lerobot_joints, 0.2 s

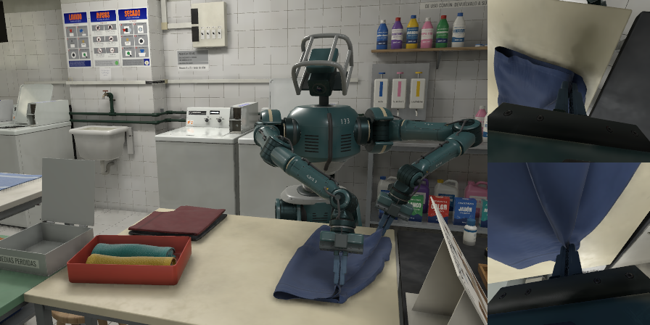R joints 89 2 -119 43 82 -56 -111, 695 -95 858, 47 -15 -87, 30 95 0, 3. L joints 97 48 -117 114 103 -53 -142, 375 126 860, -12 -35 -93, 31 88 -37, 5. Torso joints 373. Base. Camera 1697 -364 1397, -98 3 -22, 3 100 -2
{"right_j1.pos": 89.2, "right_j2.pos": 2.0, "right_j3.pos": -119.0, "right_j4.pos": 43.4, "right_j5.pos": 81.5, "right_j6.pos": -55.9, "right_j7.pos": -110.9, "right_grip.pos": 3, "left_j1.pos": 96.5, "left_j2.pos": 47.7, "left_j3.pos": -116.6, "left_j4.pos": 114.5, "left_j5.pos": 102.9, "left_j6.pos": -53.3, "left_j7.pos": -141.7, "left_grip.pos": 4, "t1.pos": 373.3, "forward.pos": 0.0, "left.pos": 0.0, "turn_left.pos": 0.0}

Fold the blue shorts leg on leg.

{"right_j1.pos": 88.8, "right_j2.pos": 1.4, "right_j3.pos": -118.9, "right_j4.pos": 42.5, "right_j5.pos": 81.6, "right_j6.pos": -55.8, "right_j7.pos": -111.1, "right_grip.pos": 1, "left_j1.pos": 95.6, "left_j2.pos": 48.5, "left_j3.pos": -116.2, "left_j4.pos": 113.4, "left_j5.pos": 104.3, "left_j6.pos": -53.3, "left_j7.pos": -144.2, "left_grip.pos": 5, "t1.pos": 373.3, "forward.pos": 0.0, "left.pos": 0.0, "turn_left.pos": 0.0}
